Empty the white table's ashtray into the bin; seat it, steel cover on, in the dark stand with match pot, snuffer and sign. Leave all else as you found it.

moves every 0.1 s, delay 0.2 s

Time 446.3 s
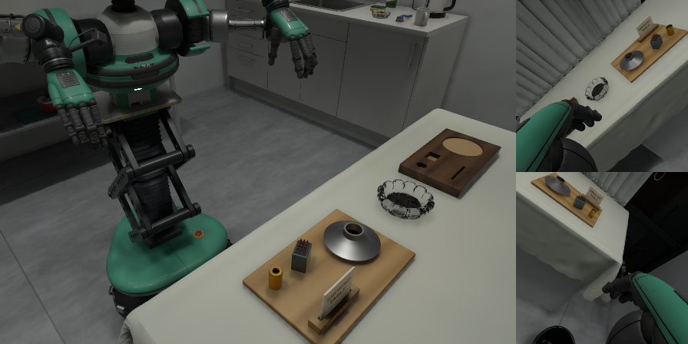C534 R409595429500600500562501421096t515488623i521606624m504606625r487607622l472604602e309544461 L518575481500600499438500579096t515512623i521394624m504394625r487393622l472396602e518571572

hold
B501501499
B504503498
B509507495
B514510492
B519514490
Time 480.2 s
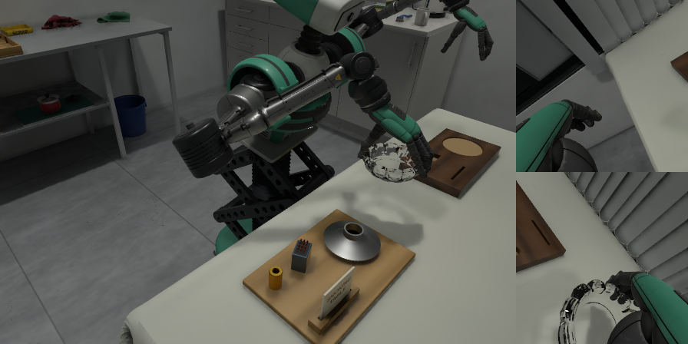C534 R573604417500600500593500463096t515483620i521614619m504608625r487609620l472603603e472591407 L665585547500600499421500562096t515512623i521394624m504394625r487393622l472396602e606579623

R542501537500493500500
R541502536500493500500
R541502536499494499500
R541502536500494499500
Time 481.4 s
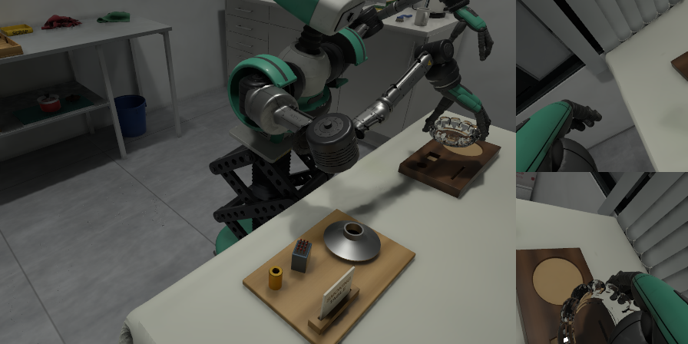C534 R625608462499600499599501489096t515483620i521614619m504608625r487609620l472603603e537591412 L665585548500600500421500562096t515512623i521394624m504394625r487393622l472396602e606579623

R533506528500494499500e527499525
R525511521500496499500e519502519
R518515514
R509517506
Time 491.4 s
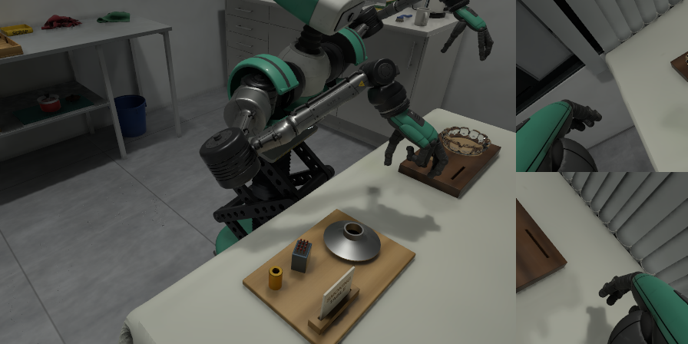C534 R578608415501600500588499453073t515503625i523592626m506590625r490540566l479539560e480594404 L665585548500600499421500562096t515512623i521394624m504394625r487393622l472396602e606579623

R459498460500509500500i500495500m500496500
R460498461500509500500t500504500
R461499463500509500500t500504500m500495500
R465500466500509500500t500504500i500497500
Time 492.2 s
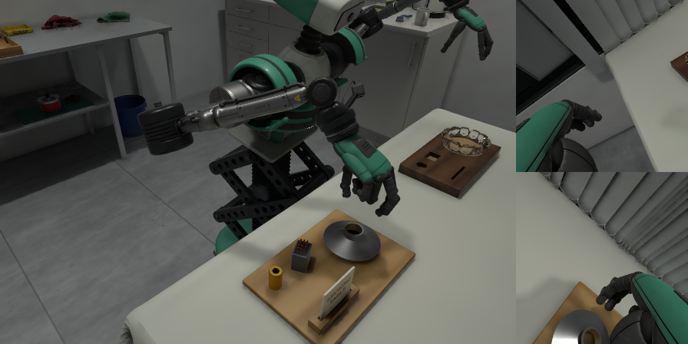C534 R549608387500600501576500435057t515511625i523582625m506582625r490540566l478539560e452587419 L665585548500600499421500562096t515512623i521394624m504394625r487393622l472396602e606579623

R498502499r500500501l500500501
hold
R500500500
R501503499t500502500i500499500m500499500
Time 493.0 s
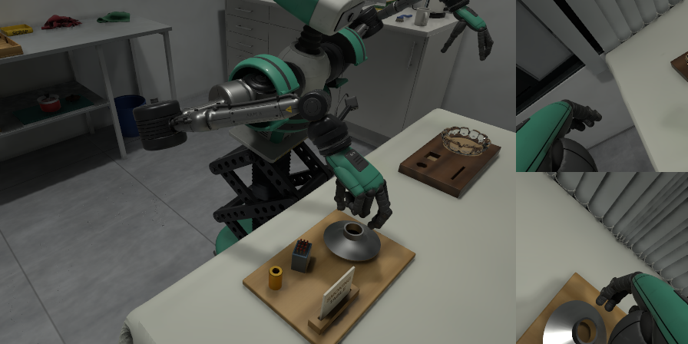C534 R547614385500600500576500435050t515515625i523580625m506581625r490540566l479539559e449586423 L665585548500600499421500562096t515512623i521394624m504394625r487393622l472396602e606579623

R500516500t500503500i500498500m500499500
R500512500t500509498i500495499m500495499r500500498l500500499
R500506500t500501500i500499500m500499500r500499500l501500500
Rt500497500m500499500
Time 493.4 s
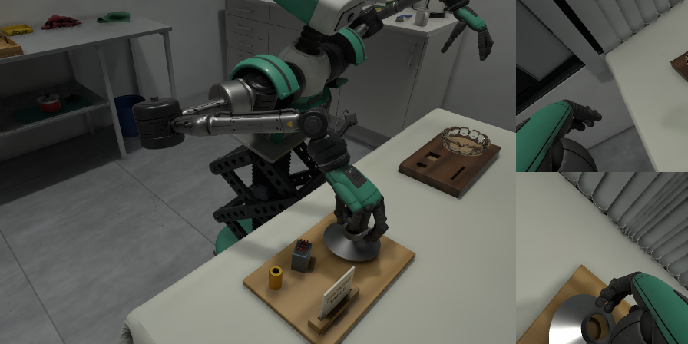C534 R547622384499600500576501435042t515520624i523576625m506577625r490541566l478539560e448586424 L665585548500600499421500562096t515512623i521394624m504394625r487393622l472396602e606579623

Rm500501501
Rt500504500i500496500m500496500
Rt500505500
Ri500495500m500495500
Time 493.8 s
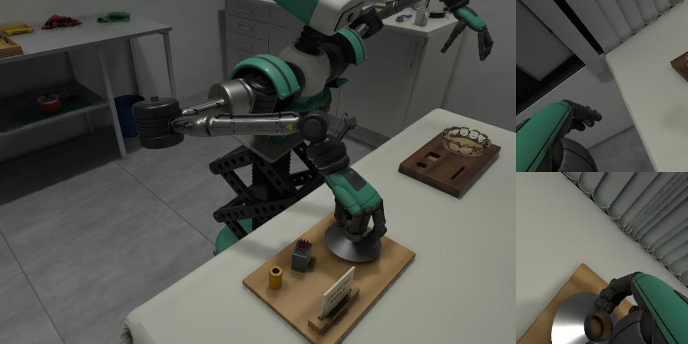C534 R547623384499600500576501435044t515518624i523577625m506577625r490540566l479539560e447586424 L665585548500600499421500562096t515512623i521394624m504394625r487393622l472396602e606579623

Rt500504500i500496500m500496500
Ri500496500m500499500
Rt500499500i500496500m500501500
Rt500502500i500499500m500498500
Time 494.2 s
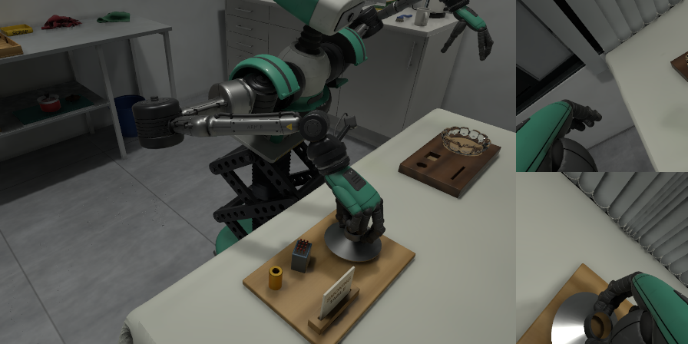C534 R547623384499600500576501435034t515523624i524571625m506572625r490540566l479539560e447586424 L665585548500600499421500562096t515512623i521394624m504394625r487393622l472396602e606579623

Rt501513497i499495499m500493498r500501498l500500498
Rt502520495i499493498m500490497r500500497l500500497
Rr500500497
Rt501518495i499492498m500491497r500500497l501500497
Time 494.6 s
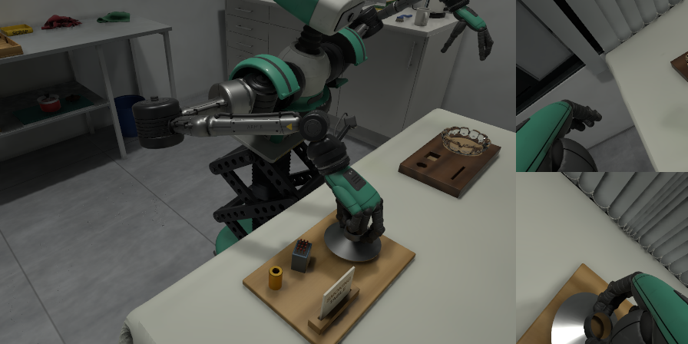C534 R547623384499600500576501435031t515524624i523570625m506571625r490540565l479539559e447586424 L665585548500600499421500562096t515512623i521394624m504394625r487393622l472396602e606579623

Rr500500497
Rm500490497r500500497l501501498
Rr500500497l500500498
R500500500
Ri499492498r500501497l500500498
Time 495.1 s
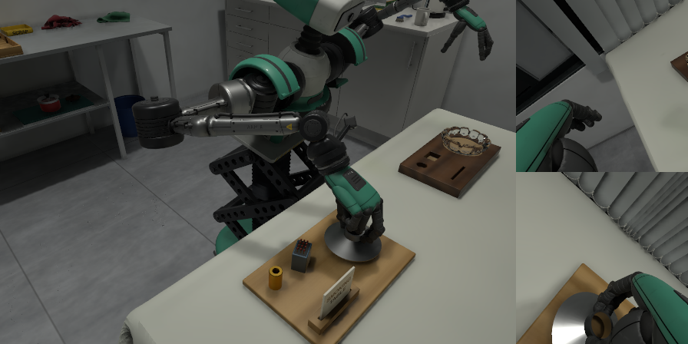C534 R547623384499600500576501435030t516525624i523569625m506571625r491540561l479540555e447586424 L665585548500600499421500562096t515512623i521394624m504394625r487393622l472396602e606579623

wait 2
R500500501500499500500r499501499l500501499
R499500501500499499500
hold
Rr500501499l500501499
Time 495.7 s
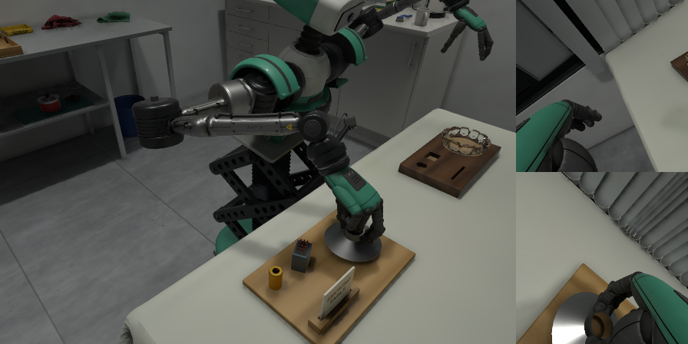C534 R548623385500600500576500435030t516525624i524569625m506571625r490541557l479540552e447586424 L665585548500600499421500562096t515512623i521394624m504394625r487393622l472396602e606579623

hold
hold
R501499499
hold
hold
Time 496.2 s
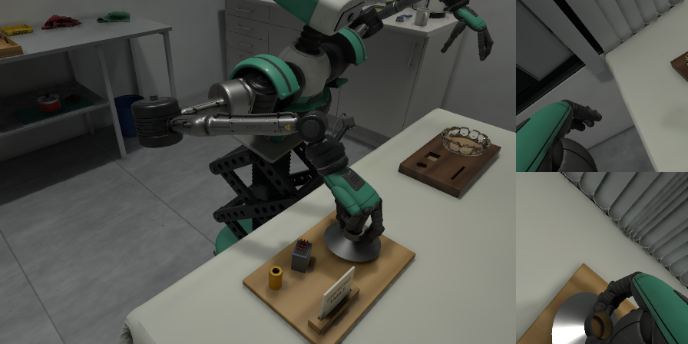C534 R547623384500600500576500435030t516525624i524569625m506571625r490542556l478541551e447586424 L665585548500600499421500562096t515512623i521394624m504394625r487393622l472396602e606579623

R500500500499500501500
hold
hold
R500489500
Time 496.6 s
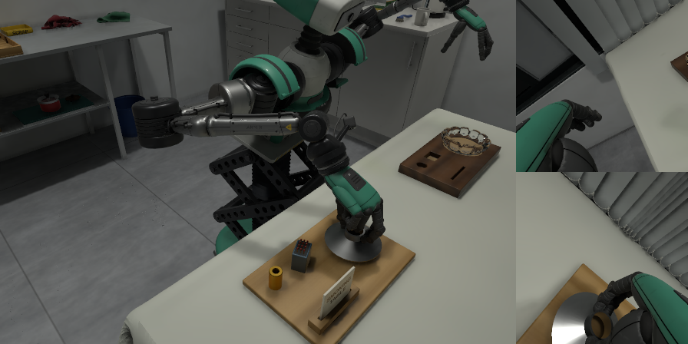C534 R548623384500600499576500435030t516525624i524569625m506571625r490542556l478541551e447586424 L665585548500600499421500562096t515512623i521394624m504394625r487393622l472396602e606579623

R501478501
R505469506t500518495i499491498r500501499
R511468512501499500500t501520495m499489497
R523473522501495500500t501522493i499489497m499488496
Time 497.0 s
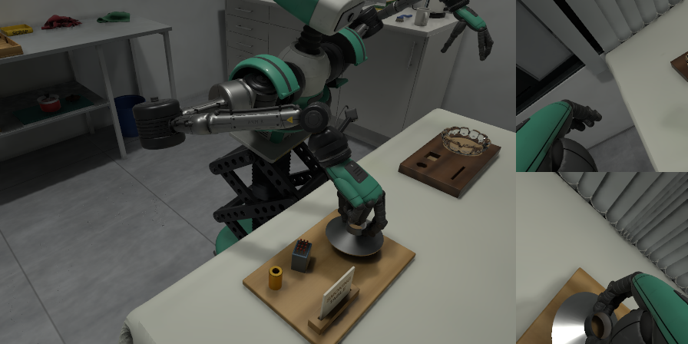C534 R548617385499600499576500435030t516525624i524569625m506571625r490542556l478541551e448586423 L665585548500600499421500562096t515512623i521394624m504394625r487393622l472396602e606579623

R533482532500492500500t502525492i499488497m499487495
R539490538500491500500
R540494539500491500500i498489497
R540496540500491500500m500487496e544508478
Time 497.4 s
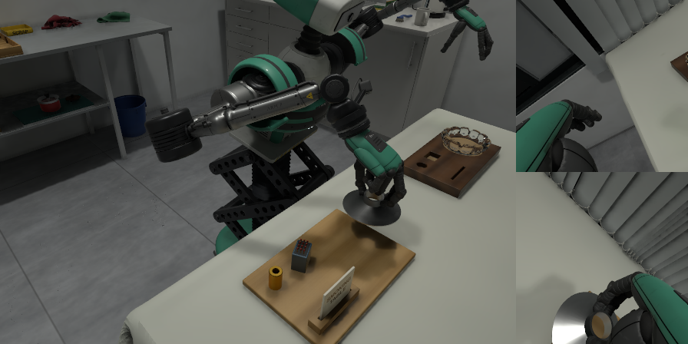C534 R558607395500600500581500441029t515525624i524568625m506571625r490543556l478541551e457588416 L665585548500600499421500562096t515512623i521394624m504394625r487393622l472396602e606579623

R540496540500491500500
R540496540500491500500
R539497540501491500500
R539497539501492500500
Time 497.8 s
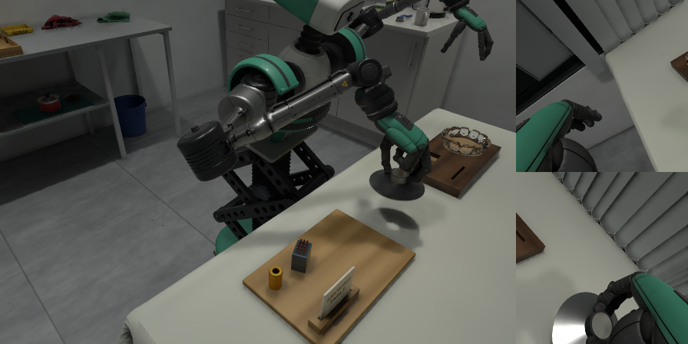C534 R575606411500600499588500452029t515525624i524568625m505571625r490543556l478541551e475592406 L665585548500600499421500562096t515512623i521394624m504394625r487393622l472396602e606579623

R540496539500492499500e552499496
R540496540500492499500e552495500
R539496539500492499500
R539497539500491500500
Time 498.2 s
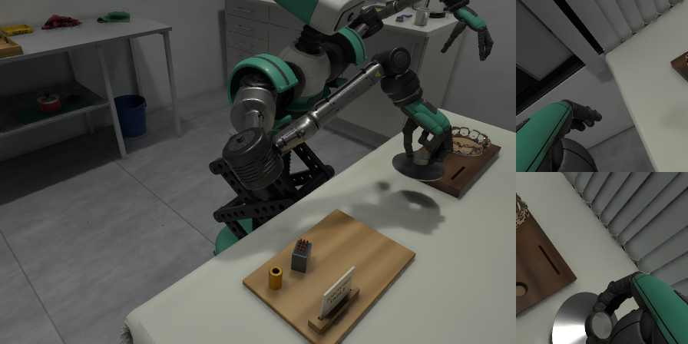C534 R592604427500600500593500463029t515525624i524568625m505571625r490543556l478541551e497594402 L665585547500600500421500562096t515512623i521394624m504394625r487393622l472396602e606579623

R539496539500491500500
R539496540500492499500
R539496539500492499500
R539497539500492499500e543492520
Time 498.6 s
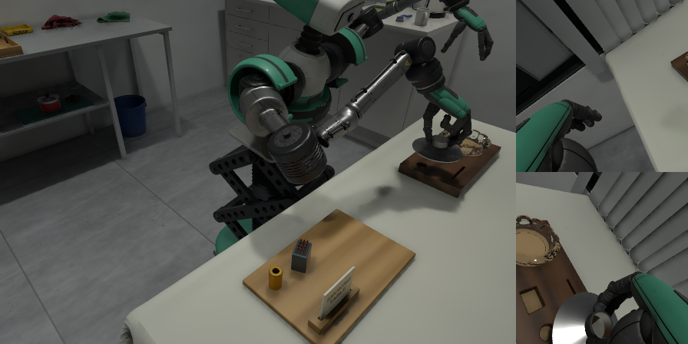C534 R608603443499600500597501474029t515525624i524568625m505571625r490543556l478541551e518592404 L665585548500600499421500562096t515512623i521394624m504394625r487393622l472396602e606579623

R540496539500492499500e541491523
R539496538500492499500e538491525
R538496538500491499500e535492527
R535498535500491499500
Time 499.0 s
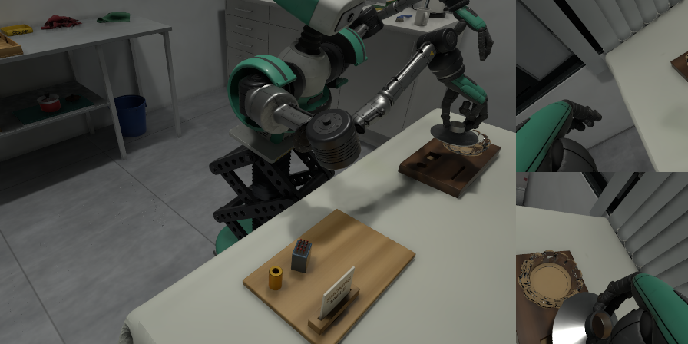C534 R627601461500600500599500487029t515525624i524568625m505571625r490543556l478541551e541588415 L665585548500600499421500562096t515512623i521394624m504394625r487393622l472396602e606579623

R531500531501491499500
R525505524
R519510518500498499500
R510514509
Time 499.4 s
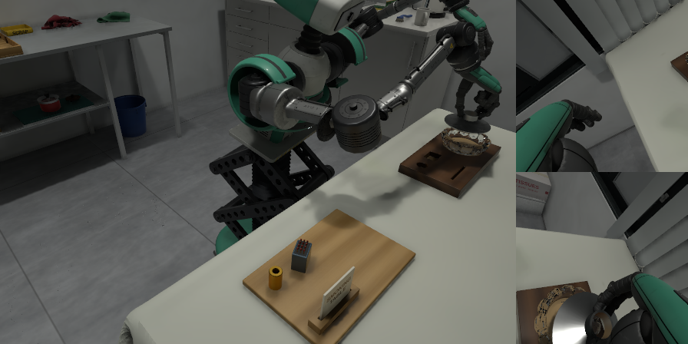C534 R640602474499600500600501499029t515525624i524568625m505571625r490543556l478541551e553586426 L665585548500600499421500562096t515512623i521394624m504394625r487393622l472396602e606579623

R504515503
R500510499
hold
hold
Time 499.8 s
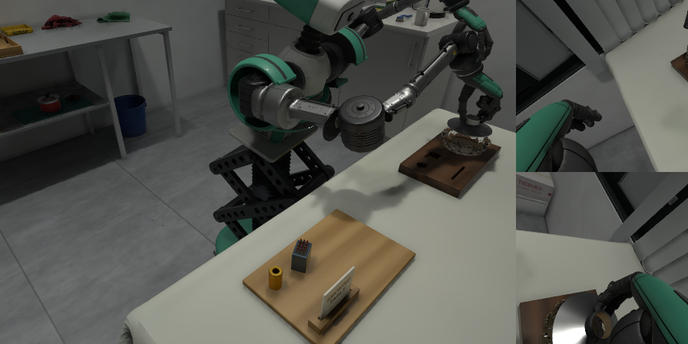C534 R643607477500600500600500499029t515525624i524568625m505571625r490543556l478541551e555588428 L665585548500600499421500562096t515512623i521394624m504394625r487393622l472396602e606579623

hold
R499500500
R499503501
R500505501499500500500
R500505501
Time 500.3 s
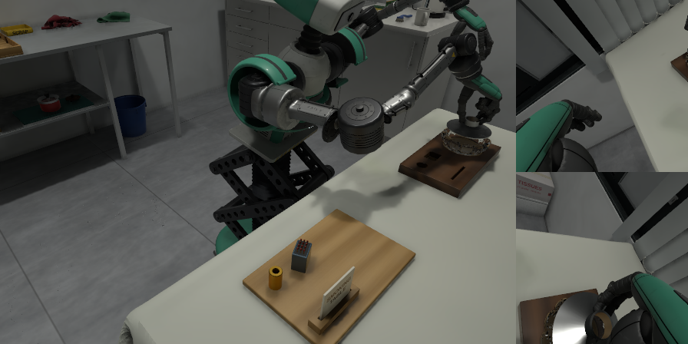C534 R643608477500600500600500499029t515525624i524568625m505571625r490543556l478541551e555589427 L665585548500600499421500562096t515512623i521394624m504394625r487393622l472396602e606579623

R500505500
R499505500
R499504500
R500504500
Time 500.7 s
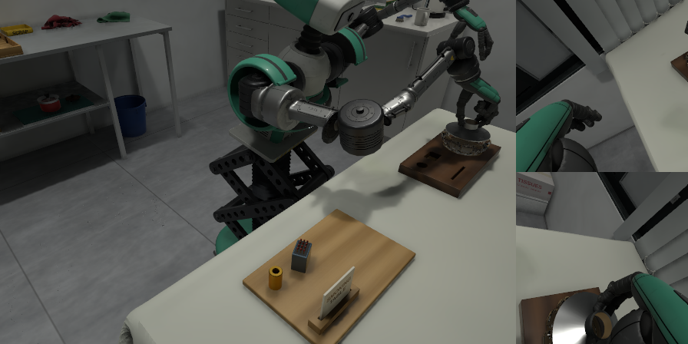C534 R643610477500600499600500499029t515525624i524568625m505571625r490543556l478541551e555590427 L665585548500600499421500562096t515512623i521394624m504394625r487393622l472396602e606579623

R500504500
R500505500
R499503500
R499501500
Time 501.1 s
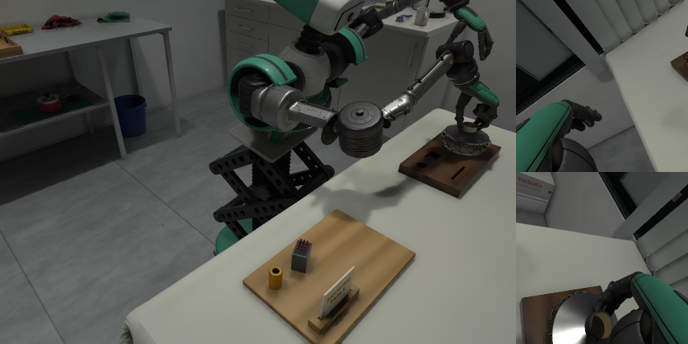C534 R643612477500600499600500499029t515525624i524568625m505571625r490543556l478541551e555591427 L665585548500600499421500562096t515512623i521394624m504394625r487393622l472396602e606579623

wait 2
Rt501512497i499494499m500493498
Rt499500500i500499500m500499500
Rt500499500i500501500m500501500
Rt500499500i500502500m500502500
Rt500499500i500502500m500502500
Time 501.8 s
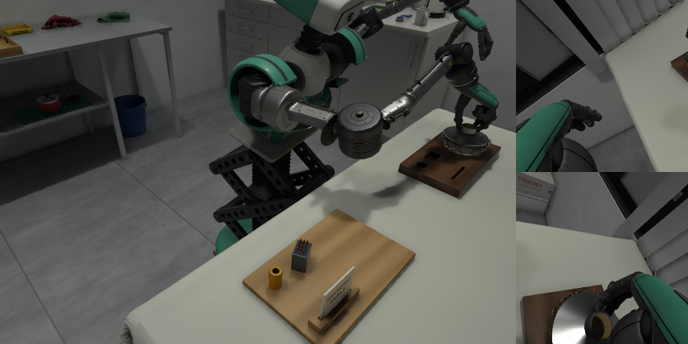C534 R643613477500600499600500499032t515523624i524569625m505572625r490543556l478541551e554592427 L665585548500600499421500562096t515512623i521394624m504394625r487393622l472396602e606579623

Rt500498500i500503500m500503500
Rt500491500i500508500m500508500r500499504l500500502
R500500500t500486500i500514500m500513500l500499503
Ri500511500m501509500r500498507l501498506
Rr500499504
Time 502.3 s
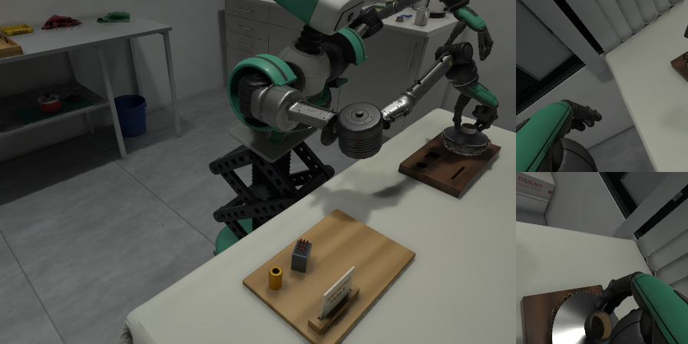C534 R643613477500600499600500499045t515518624i524576625m505579626r490542557l478541552e554592427 L665585548500600499421500562096t515512623i521394624m504394625r487393622l472396602e606579623

Ri500502500l500500503
Rr500500502l500500502
hold
Rr500500502
Rr500500502l500500501
R500499500
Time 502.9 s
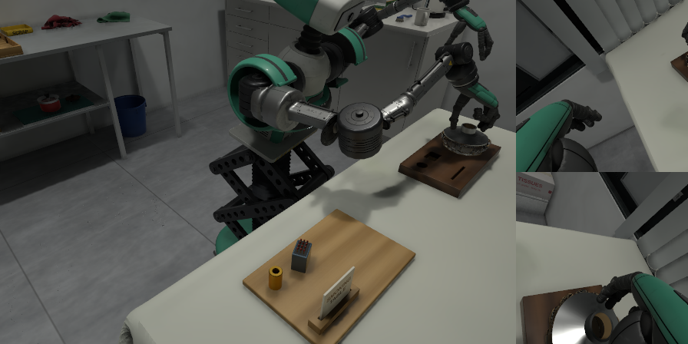C534 R643613477500600499600500499062t515508624i524585625m506585626r490541564l479539558e554592427 L665585548500600499421500562096t515512623i521394624m504394625r487393622l472396602e606579623

Rl500500501
hold
R499493500
R499483500e501488501
R497473498
R493468494
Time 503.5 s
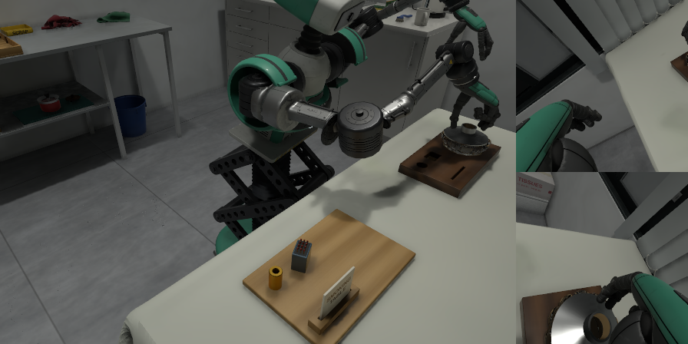C534 R643611477500600499600500499062t515508624i524585625m506585626r490541566l478539559e554591427 L665585548500600499421500562096t515512623i521394624m504394625r487393622l472396602e606579623

R483470485500501500500t500501500m500499500
R471479474500503500500
R462490466501504500500t500504500i500498500m500498500
R458497463501504500500t500501500i500499500m500499500e463506468
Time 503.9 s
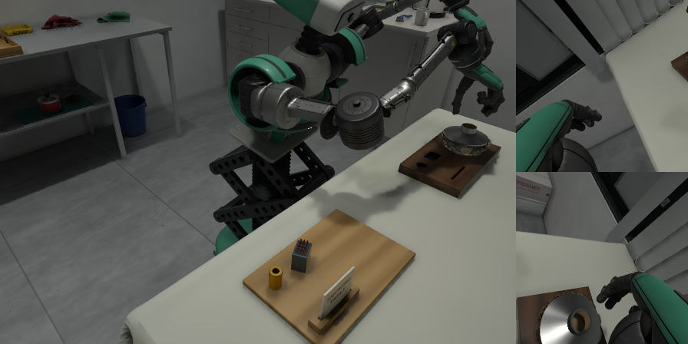C534 R638599473500600498600500498062t515508624i524585625m506585626r490541566l478539559e553585425 L665585548500600499421500562096t515512623i521394624m504394625r487393622l472396602e606579623

R458501462500503501500t500503500i500498500m500498500e460507470
R458502463500503501500t501500500i500499500m500500499e458508473
R458503463500503501500m500499500e455509475
R457503462500504501500
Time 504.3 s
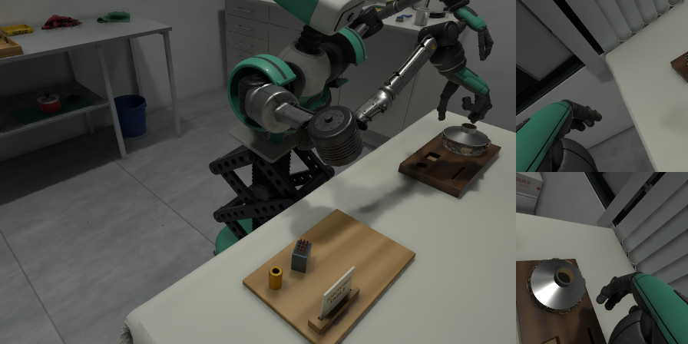C534 R621598458501600499600499493058t515511624i524583625m506583626r490541566l478539559e538588413 L665585547500600499421500562096t515512623i521394624m504394625r487393622l472396602e606579623

R457502462500504501500t500501500i500499500
R457502462500503501500
R458502462500503501500t500503500i500499500m500498500
R458502462500504501500t500501500m500499500
